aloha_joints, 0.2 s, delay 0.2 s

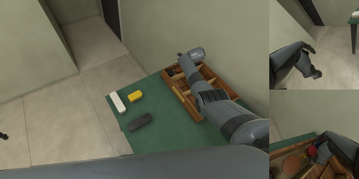R joints 37 18 2 37 -10 -45 44, 694 -441 67, 0 -2 -100, 80 -60 1, 26, tips 16 17 124, 26 74 125, 6 45 64, -14 42 56. L joints -52 20 40 137 59 -64 -20, 231 508 208, 0 1 -100, -100 -8 0, 46, tips 16 -4 123, 27 -88 125, 6 -44 75, -13 -40 66. Torso joints 804. Base. Head -6 58. Camera 118 -7 744, 52 -5 -85, -10 -100 0
[-0.913, 0.353, 0.696, 2.388, 1.035, -1.113, -0.341, 0.47, 0.016, -0.004, 0.123, 0.027, -0.088, 0.125, 0.006, -0.044, 0.075, -0.013, -0.040, 0.066, 0.647, 0.308, 0.037, 0.641, -0.172, -0.784, 0.769, 0.27, 0.016, 0.017, 0.124, 0.026, 0.074, 0.125, 0.006, 0.045, 0.064, -0.014, 0.042, 0.056, 0.804, 0.000, 0.000, 0.000, -0.099, 1.018]

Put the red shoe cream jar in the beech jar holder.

[-0.911, 0.354, 0.695, 2.386, 1.034, -1.114, -0.341, 0.47, 0.016, -0.004, 0.123, 0.027, -0.088, 0.125, 0.006, -0.044, 0.074, -0.013, -0.040, 0.066, 0.643, 0.307, 0.041, 0.661, -0.170, -0.800, 0.761, 0.31, 0.016, 0.016, 0.124, 0.026, 0.080, 0.125, 0.006, 0.045, 0.064, -0.013, 0.042, 0.056, 0.804, 0.000, 0.000, 0.000, -0.096, 1.018]
